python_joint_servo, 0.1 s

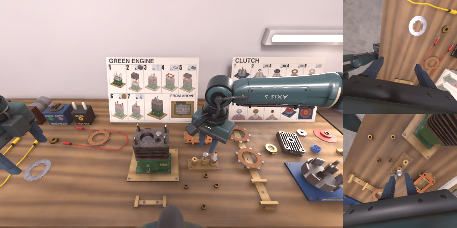R joints 98 35 -104 108 -87 79 -70, 425 -116 110, 0 -1 -100, 62 79 0, 26. L joints 116 83 -108 123 -83 95 -51, 346 361 185, 0 0 -100, 100 -1 0, 84. Torso joints 369. Base. Head 0 40. Camera 114 0 507, 77 0 -64, 0 -100 0
right.servo_j([1.704, 0.604, -1.817, 1.879, -1.522, 1.381, -1.217])
right.gripper.move(0.026)
left.servo_j([2.026, 1.454, -1.879, 2.140, -1.450, 1.664, -0.895])
left.gripper.move(0.084)
torso.move(0.369)
base.move(0.000, 0.000, 0.000)
head.move(-0.002, 0.697)

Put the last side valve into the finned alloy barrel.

right.servo_j([1.698, 0.609, -1.821, 1.881, -1.530, 1.377, -1.219])
head.move(-0.005, 0.696)
